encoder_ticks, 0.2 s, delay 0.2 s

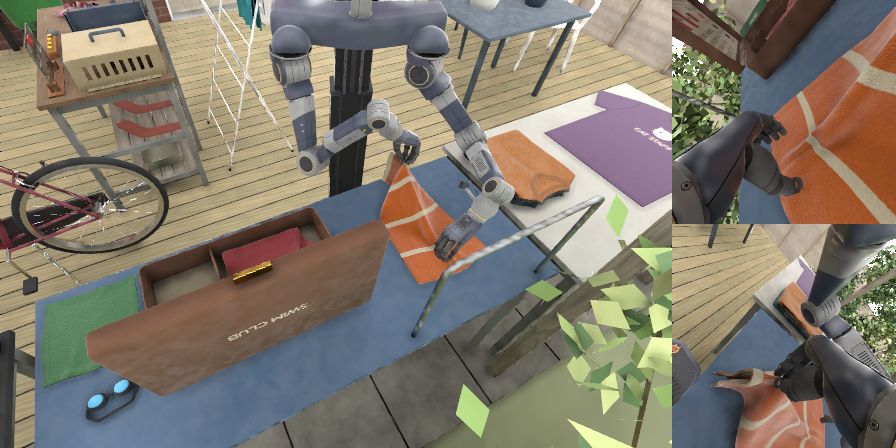R joints -26 34 -32 107 45 -99 -35, 243 161 975, 11 9 -99, -41 91 3, 0, tips 15 39 125, 22 53 126, 4 52 126, -13 47 122, -28 49 109. L joints 60 47 -65 73 75 -73 -71, 534 285 845, 14 2 -99, -41 91 -4, 71, tips 15 -4 124, 21 -90 126, 3 -90 125, -13 -90 122, -28 -92 108. Torso joints 594. Base. Camera 1167 -135 1806, -61 5 -79, 5 100 2
1749,2435,1679,3269,2559,926,1645,0,15,39,125,22,53,126,4,52,126,-13,47,122,-28,49,109,2731,2586,1308,2880,2905,1217,1239,71,15,-4,124,21,-90,126,3,-90,125,-13,-90,122,-28,-92,108,594,0,0,2048

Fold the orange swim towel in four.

1749,2436,1679,3269,2559,926,1646,0,21,82,99,18,26,112,5,37,118,-13,46,122,-27,49,109,2726,2567,1306,2851,2898,1236,1208,71,14,-4,124,22,-89,126,4,-90,125,-13,-90,122,-28,-92,108,594,0,0,2048
